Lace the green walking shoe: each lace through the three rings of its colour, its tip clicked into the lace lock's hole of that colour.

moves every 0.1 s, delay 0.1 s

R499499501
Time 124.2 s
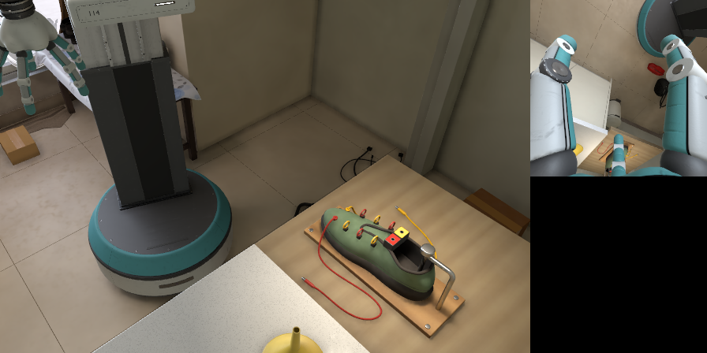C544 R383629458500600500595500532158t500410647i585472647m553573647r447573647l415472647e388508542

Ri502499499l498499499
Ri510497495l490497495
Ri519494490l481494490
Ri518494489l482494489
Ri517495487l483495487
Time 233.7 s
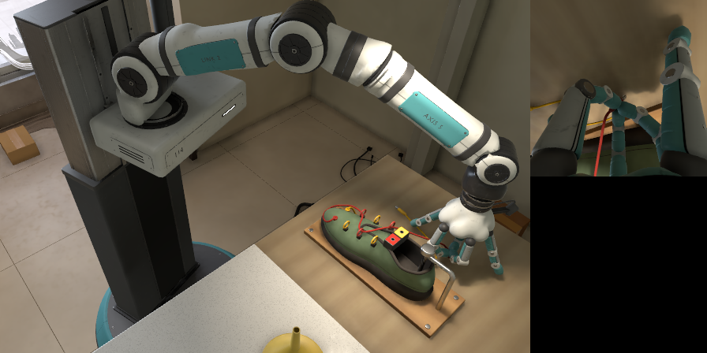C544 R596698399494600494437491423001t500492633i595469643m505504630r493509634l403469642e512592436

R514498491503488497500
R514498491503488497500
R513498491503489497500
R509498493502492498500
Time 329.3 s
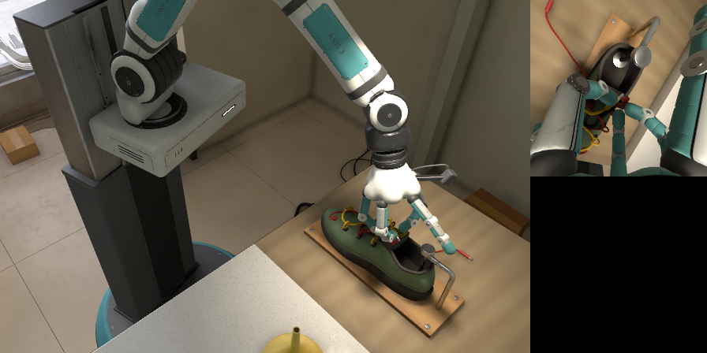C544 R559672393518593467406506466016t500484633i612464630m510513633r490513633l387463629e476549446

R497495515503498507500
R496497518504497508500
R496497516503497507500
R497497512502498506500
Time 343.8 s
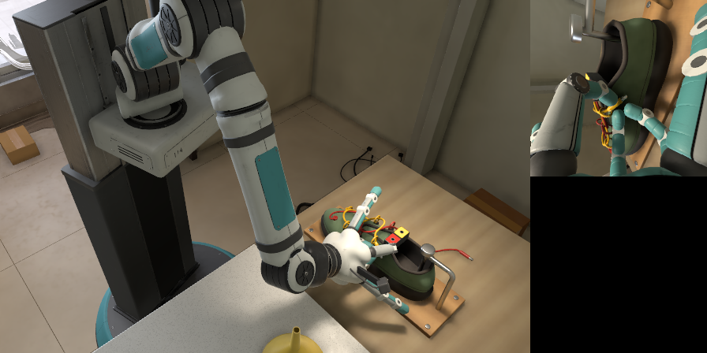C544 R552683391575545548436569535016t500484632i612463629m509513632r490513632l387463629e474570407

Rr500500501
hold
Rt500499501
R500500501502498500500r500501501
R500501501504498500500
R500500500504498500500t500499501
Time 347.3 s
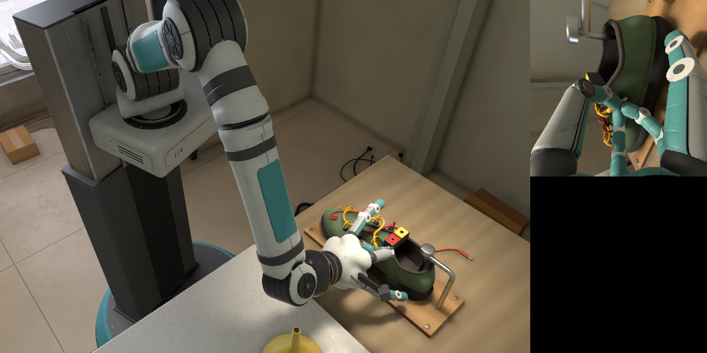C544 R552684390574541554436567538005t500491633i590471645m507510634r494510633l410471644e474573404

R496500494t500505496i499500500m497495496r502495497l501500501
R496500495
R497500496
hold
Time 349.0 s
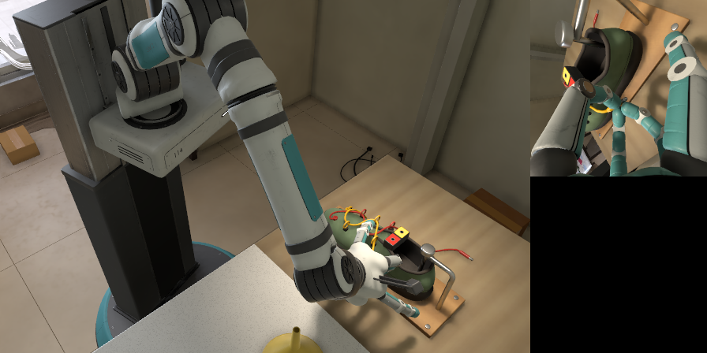C544 R549684377550572548421561491005t500491633i589471645m507510634r494510633l411471645e475570408

R503503482487489506500
R505504481487490506500
R508504481487490506500
R509506480487490506500
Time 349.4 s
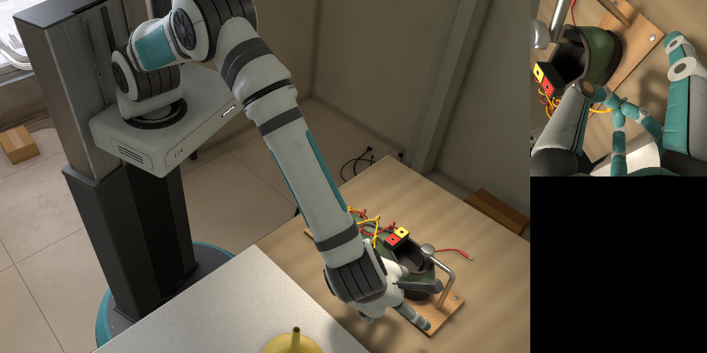C544 R551686368535584540420549467005t500491633i589471645m507510634r494510633l411471645e478572408

R510507479486491506500
R511508480487491507500
R512508480488491507500
R513510481489492506500
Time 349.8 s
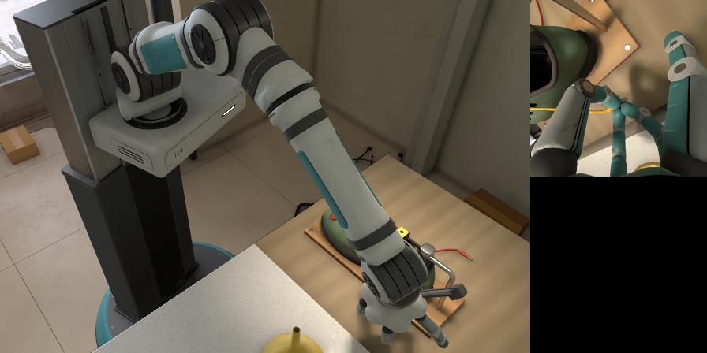C544 R555689358521594527422533447005t500491633i589471645m507510634r494510633l411471645e484578408

R513510481489492505500
R512510482489492505500
R512510483490493505500m498494495
R510508487492495504500
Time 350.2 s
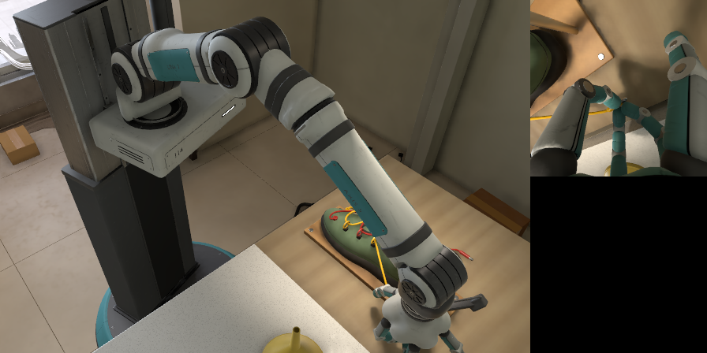C544 R560694349510599513427516433005t500491633i589471645m507510634r494510633l411471645e490587407

R507505491494496502500
R502501495
R499500499499500500500
R499499500
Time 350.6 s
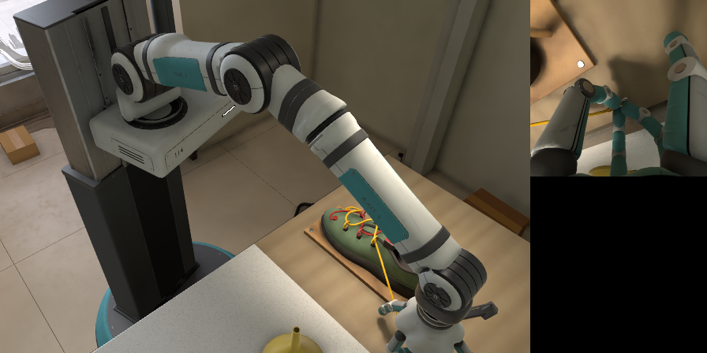C544 R564697345505600505431507428005t500491633i589471645m507510634r494510633l411471645e494593407

hold
R499499501
R496501503m498495496r501496498
R494502506501501499500t500504497i501500499r501497498l498500499
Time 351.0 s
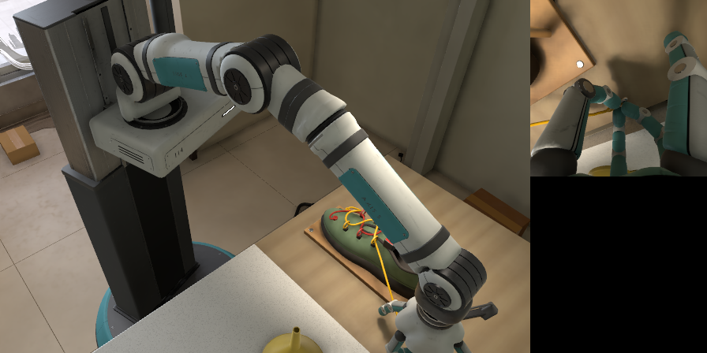C544 R563697345505600505431507428005t500491633i589471645m507510634r494510633l411471645e494593407

R491504509i503499499m499496496l497499498
R489507511502501498500i504499498l496499498
R489507512502502498500i505499498l495498498
R489507512502502498500t500503497i504499498m498496497r500497499l495498498
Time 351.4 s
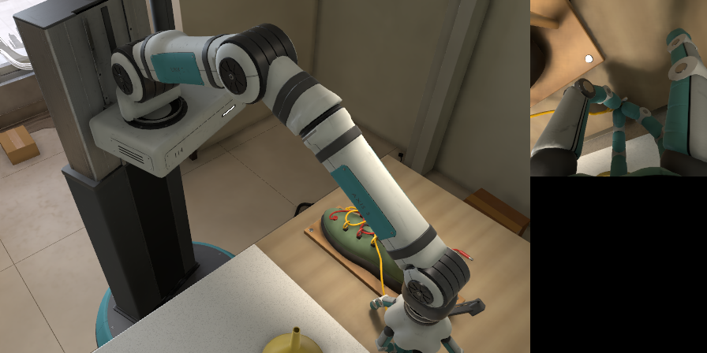C544 R560700349507599507430510430006t500491633i592470644m507510633r494510633l408470644e492589408

R491505510i504499498l497499498
R492504507i503499498l498499498
R494504506l498499498
R495503505t500503498i502499499m498499499r503497497
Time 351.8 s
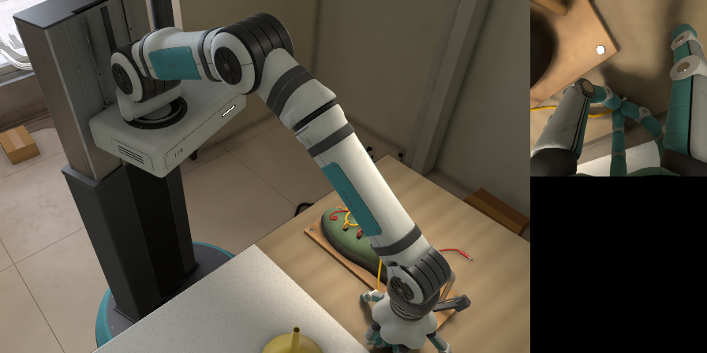C544 R557703353509599508429512431005t500491632i597469641m507508633r493509634l404468641e491585408

R496502504
R497501503
hold
Rm498500499r503496496
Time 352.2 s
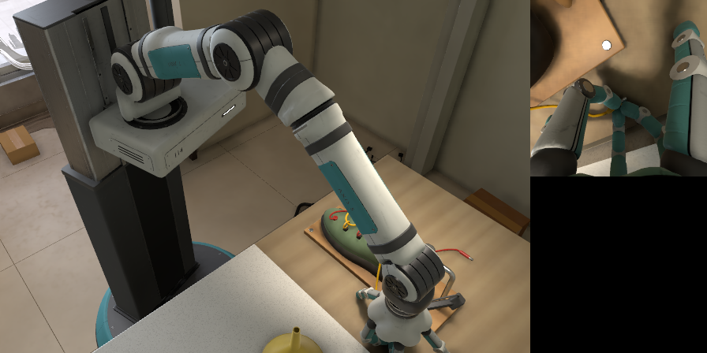C544 R556704354509599508429512431005t500491633i599468640m507508632r493510634l402468640e490584409

hold
Rl501501501
hold
hold
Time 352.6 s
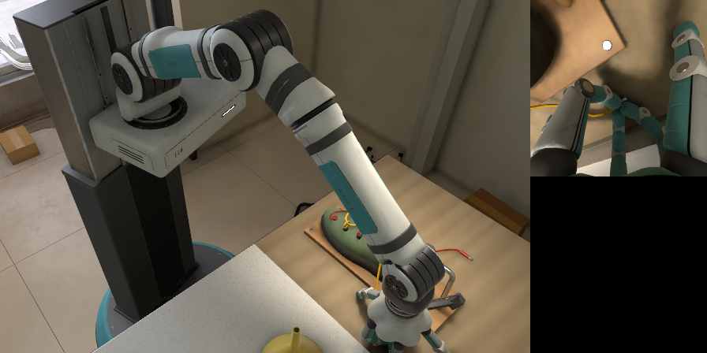C544 R556704354509599508429512431005t500491633i598468641m507508632r493509633l403468641e490584409

hold
hold
Rt500502498r502497497
Rt500501499m499500500r501499499
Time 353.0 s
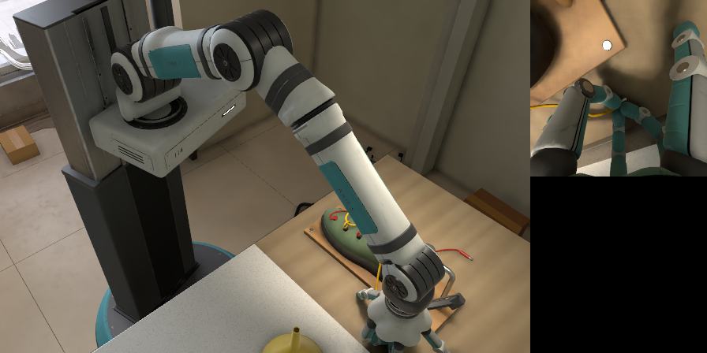C544 R556704354509599508429512431005t500491633i598468641m507508632r493509633l403469641e490584409

Rt500499500m500501500r500501500
Rm501501500
Rt500499500r499501500
Rt500498500m501501500r499501500
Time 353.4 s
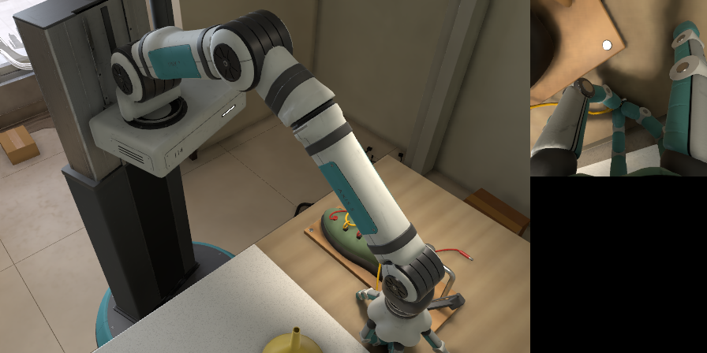C544 R556704354509599508429512431006t500490633i598468641m507509632r493510633l403469641e490584409

Rt500496500m502503500r498503500
Rt500494500i505499497m502504500l495498497
Ri509497493m501503500l490497493
Ri509497493l488496491
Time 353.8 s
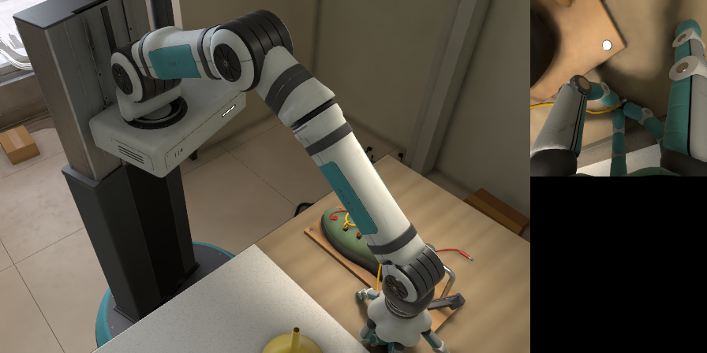C544 R556704354509599508429512431014t500485633i602467639m509512632r491513633l400468640e490584409

Ri504499496r500500499l490497492
R498497500i505499496l493498494
R498495501
R498492502499501500500l498499498
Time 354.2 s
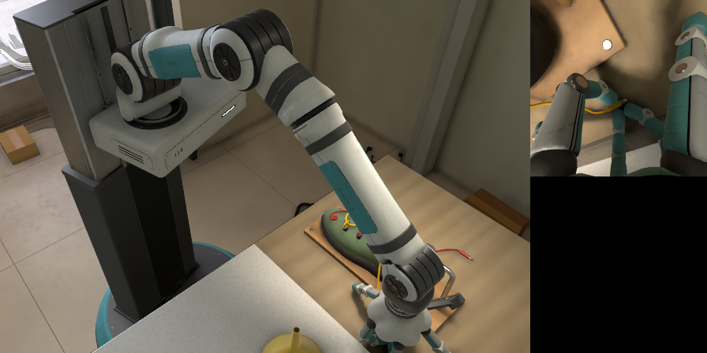C544 R555703354509599508429512431016t500484633i606466635m509513632r491513633l389464631e490584409

R497490504498502502500i504498496
R493490509497505504500i504498496
R490493513495507505500
R491494512495506505500
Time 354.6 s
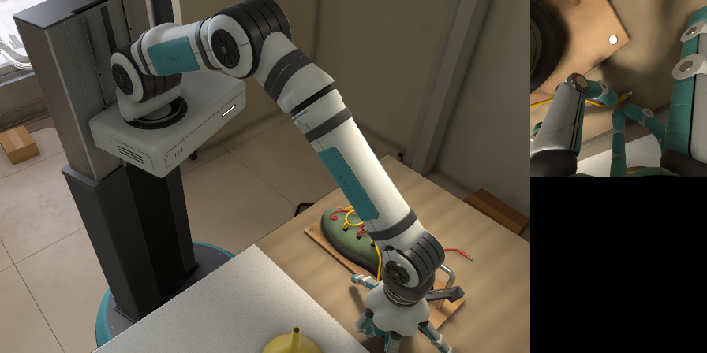C544 R553700357505600504425507434016t500484633i610464632m509513632r491513632l388464629e490580411

R493496509497504504500i503499497
R495498504499503502500
R498499501499501501500
hold
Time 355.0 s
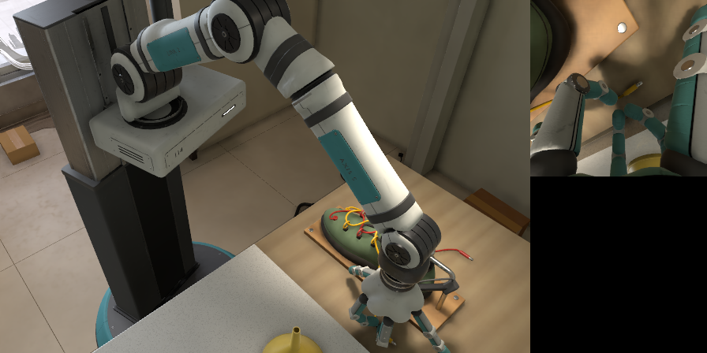C544 R551699360501600500421500439016t500484633i611464631m509513632r491513632l388464629e489576415

hold
R497503500
R496508500
R496511499501499500500
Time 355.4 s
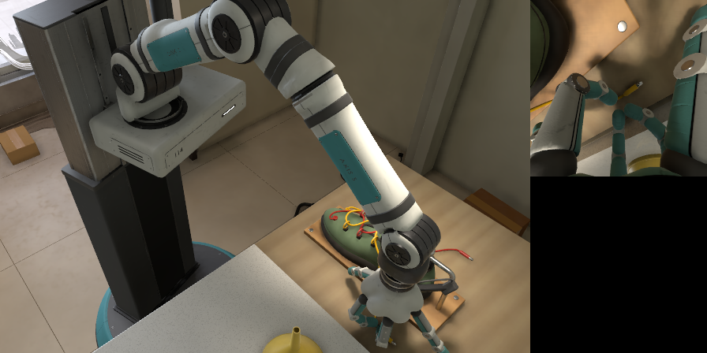C544 R551700360500600500421500439016t500484633i611464631m509513632r491513632l388464629e490576415

R496512499
R497511500500499500500
R498507500
hold
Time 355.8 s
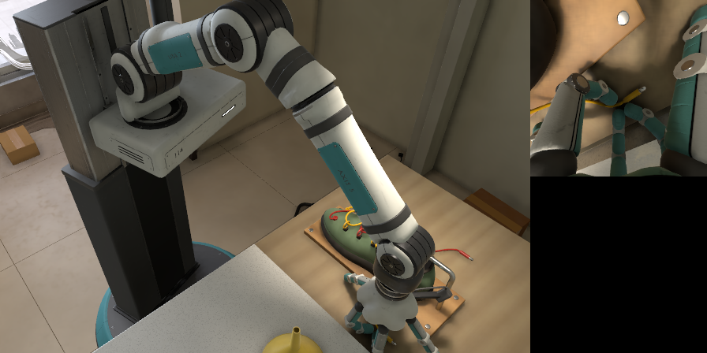C544 R550705360500600500422500437016t500484633i611464631m509513632r491513632l388464629e490579413

hold
Rt500501500m499499500r501499500
Rt500505501m498497501r503496501
hold
Rt500504500m497496500r503496500
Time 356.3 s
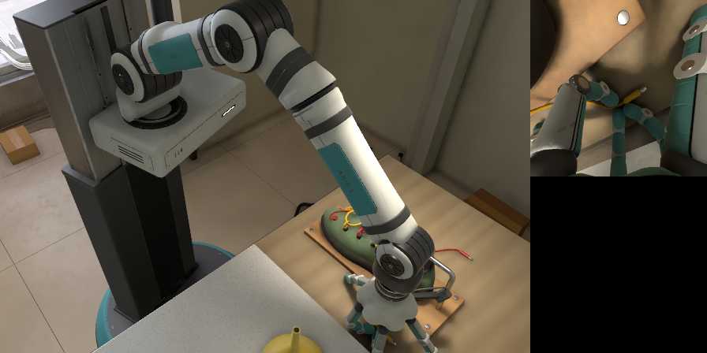C544 R550705360500600500422500437010t500487632i611464631m508511632r492510632l388464629e491579413

R499501501t500505500m497496500r503496500
Rt500505500m497496500r503496500
Rt500505500m497496500r504496501
Rt500506500m495495501r505495502
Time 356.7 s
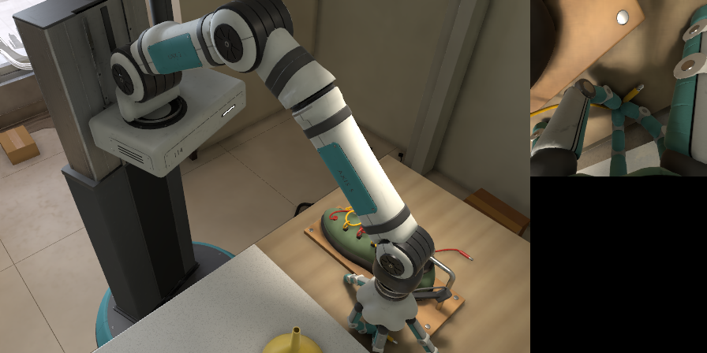C544 R550705359500600500422500437003t500492633i611464631m507508634r494507634l388464629e491579413

Rt500501499m495494501r505494500
Rm494494499r502498498
Rm494493497
Rt500506496i501500499m496497497r504498498l500500501
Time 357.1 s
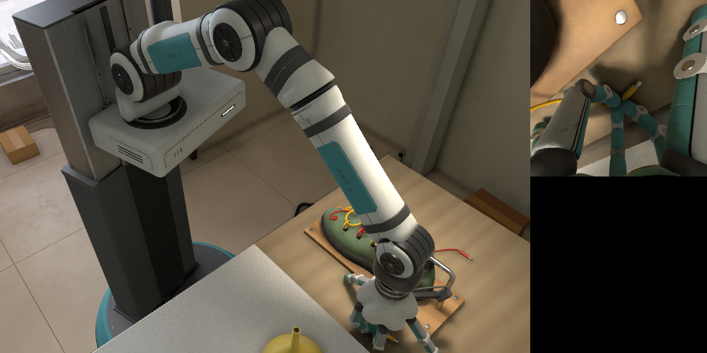C544 R550704359500600500422500437000t500490635i611464631m505505636r494504635l388464629e490579413

Rt500507496i499500501m496497497r505497498l503501503
Ri498501502l505502505
Ri497501502l506502505
R498502502i497501502
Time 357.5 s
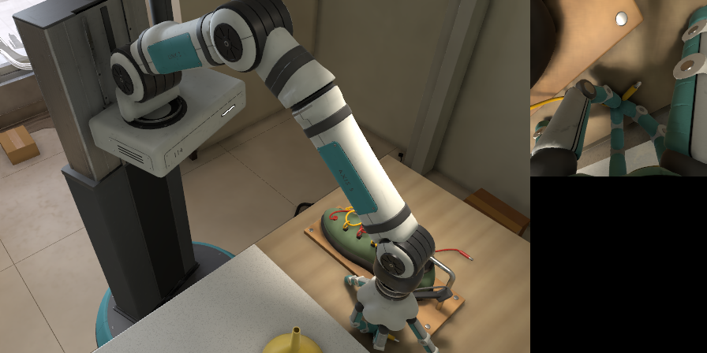C544 R550704359500600500422500437000t500491635i609464632m505505635r494504635l391465633e491579413

R498500502l503501502
R498496502i495502504l504501503
R499490502r505497497
R499482500l503501502
